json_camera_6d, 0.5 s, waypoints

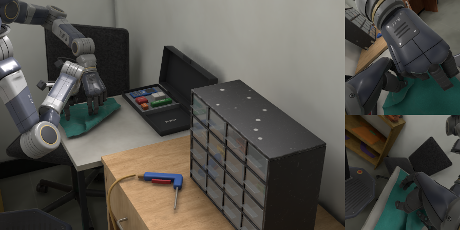R -391 -4 2061, 0 88 48, -39 -44 81, 40, tips 15 19 125, 24 74 125, 6 75 125, -10 40 66, -22 39 60. L -299 -17 2086, 0 88 48, -40 -44 81, 5, tips 15 -37 125, 24 -57 125, 7 -57 126, -10 -40 66, -21 -39 60. Base. Camera 996, 0 -88 -48
{"right": {"position": [-0.391, -0.004, 2.061], "rotation": [-0.920, 0.190, -0.342, -0.392, -0.438, 0.809], "gripper": 0.040, "thumb": [0.015, 0.019, 0.125], "index": [0.024, 0.074, 0.125], "middle": [0.006, 0.075, 0.125], "ring": [-0.010, 0.040, 0.066], "little": [-0.022, 0.039, 0.060]}, "left": {"position": [-0.299, -0.017, 2.086], "rotation": [-0.919, 0.191, -0.346, -0.395, -0.438, 0.807], "gripper": 0.005, "thumb": [0.015, -0.037, 0.125], "index": [0.024, -0.057, 0.125], "middle": [0.007, -0.057, 0.126], "ring": [-0.010, -0.040, 0.066], "little": [-0.021, -0.039, 0.060]}, "base": [0.000, 0.000, 0.000]}

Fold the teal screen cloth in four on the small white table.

{"right": {"position": [-0.392, 0.021, 2.073], "rotation": [-0.920, 0.192, -0.342, -0.392, -0.438, 0.809], "gripper": 0.040, "thumb": [0.015, 0.020, 0.124], "index": [0.024, 0.074, 0.125], "middle": [0.007, 0.075, 0.125], "ring": [-0.010, 0.040, 0.066], "little": [-0.021, 0.039, 0.060]}, "left": {"position": [-0.291, 0.006, 2.095], "rotation": [-0.919, 0.192, -0.345, -0.395, -0.438, 0.808], "gripper": 0.005, "thumb": [0.015, -0.037, 0.125], "index": [0.024, -0.057, 0.125], "middle": [0.007, -0.057, 0.126], "ring": [-0.010, -0.040, 0.066], "little": [-0.021, -0.039, 0.060]}, "base": [0.000, 0.000, 0.000]}
